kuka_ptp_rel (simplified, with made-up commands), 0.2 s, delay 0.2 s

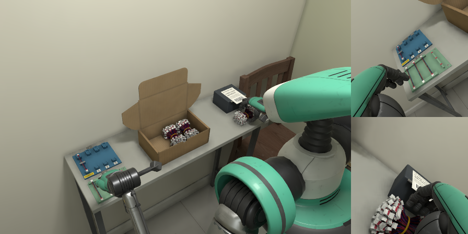R joints -7 53 0 128 16 -47 41, 505 -297 862, 41 0 -91, 91 1 41, 56, tips 15 11 125, 21 82 126, 4 83 125, -13 83 122, -27 85 109. L joints -10 40 48 135 59 -96 3, 359 417 956, 0 0 -100, -100 0 0, 96, tips 15 12 123, 21 -106 124, 4 -106 125, -13 -107 122, -28 -104 102. Torso joints 226. Base. Camera -170 584 1731, 62 -44 -65, -56 -83 2

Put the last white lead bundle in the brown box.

R: PTP_REL {A1 -0.06, A2 -0.05, A3 0.00, A4 0.00, A5 -0.10, A6 0.04, A7 0.00}
R: GRIP(55.5)
L: PTP_REL {A1 -0.03, A2 -0.05, A3 0.07, A4 -0.02, A5 0.03, A6 0.00, A7 -0.07}
